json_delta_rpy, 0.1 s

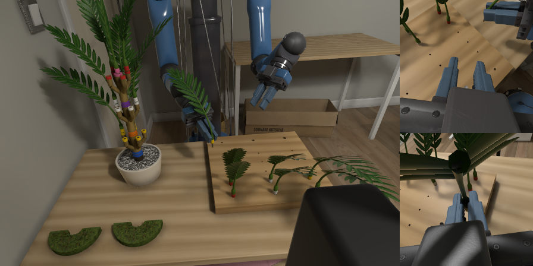R 645 -85 840, 86 35 -38, 37 -93 -1, 10. L 586 80 909, 41 -60 -69, -82 -57 0, 26. Base. Camera 1266 -165 1264, -84 6 -55, 11 99 -6

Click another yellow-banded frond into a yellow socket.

{"right": {"position": {"x": -0.1, "y": -7.0, "z": 2.9}, "rotation": {"roll": 0.2, "pitch": -0.6, "yaw": -4.3}, "grip": 0.00}, "left": {"position": {"x": -7.0, "y": 3.5, "z": -3.3}, "rotation": {"roll": 1.0, "pitch": 1.0, "yaw": 3.8}}}
